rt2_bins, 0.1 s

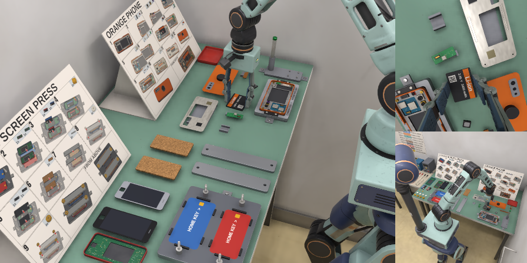R 468 -234 22, 0 0 -100, 100 -8 0, 55. Base. Camera 177 984 933, 25 -72 -64, -94 -34 2

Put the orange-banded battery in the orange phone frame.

0 126 127 135 128 128 129 160 128 128 128
